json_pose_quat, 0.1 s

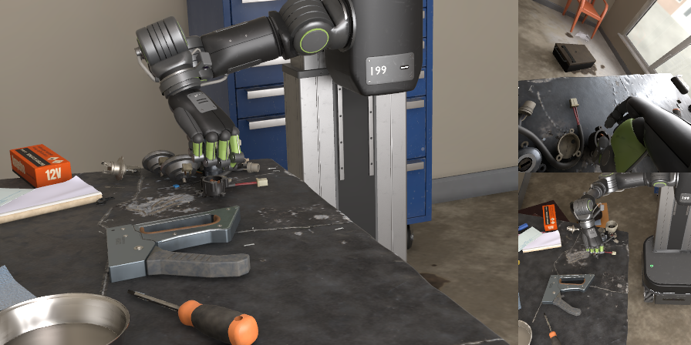R 403 -442 40, -11 -6 -99, 88 46 -12, 10, tips 18 33 97, 21 68 98, 7 50 70, -12 46 63, -26 44 57. Camera 1653 -757 429, -91 28 -30, 31 95 -5
{"arm": {"position": [0.403, -0.442, 0.040], "rotation": [0.031, -0.519, -0.853, 0.051], "gripper": 0.010, "thumb": [0.018, 0.033, 0.097], "index": [0.021, 0.068, 0.098], "middle": [0.007, 0.050, 0.070], "ring": [-0.012, 0.046, 0.063], "little": [-0.026, 0.044, 0.057]}}

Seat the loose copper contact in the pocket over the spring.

{"arm": {"position": [0.403, -0.443, 0.057], "index": [0.020, 0.067, 0.098], "ring": [-0.012, 0.046, 0.064]}}
